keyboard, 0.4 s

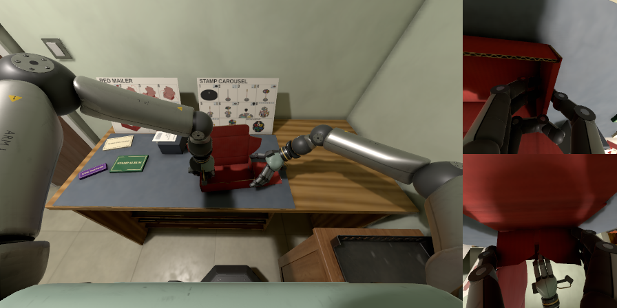R 90 563 402, -78 62 -7, 12 4 -99, 126, tips 0 -80 142, 23 59 146, 0 69 146, -23 77 144. L -125 560 388, -12 97 20, -99 -10 -14, 9, tips 0 20 145, 23 -6 143, 0 -7 142, -23 22 94. Base. Head 0 48. Camera 611, 0 75 67, 100 0 0

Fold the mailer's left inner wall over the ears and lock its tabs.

R> x10 L> z13 thumb 0 -7 -1 index 0 -4 -2 middle 0 -6 -2 ring 0 -1 6
